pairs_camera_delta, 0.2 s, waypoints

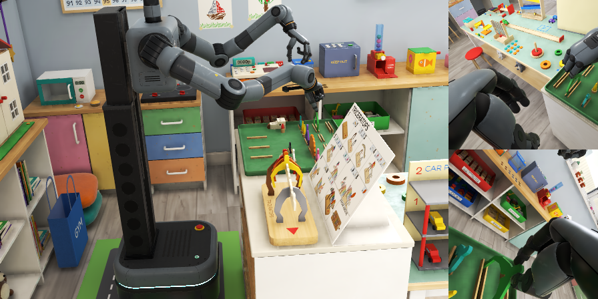R 387 -181 2116, 36 82 45, 27 -55 79, 3, tips 17 31 124, 24 58 126, 6 44 75, -13 40 66. L 325 -403 2264, -16 97 16, -93 -21 31, 42, tips 17 -17 124, 26 -76 125, 6 -76 124, -13 -40 66. Base. Camera 814, -6 -91 -40

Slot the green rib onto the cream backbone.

R: position x=-1 y=-17 z=-8 grip=-3 thumb thumb_x=+1 thumb_y=+7 thumb_z=-2 index index_x=+0 index_y=-6 index_z=-3 middle middle_x=+0 middle_y=+0 middle_z=-2 ring ring_x=+0 ring_y=+0 ring_z=-2 | L: position x=+0 y=+0 z=+0 grip=-1 thumb thumb_x=+0 thumb_y=+0 thumb_z=+0 index index_x=+1 index_y=+0 index_z=+0 middle middle_x=+0 middle_y=+0 middle_z=+0 ring ring_x=+0 ring_y=+0 ring_z=+0 | base forward=+0 left=+0 turn_left=+0.0
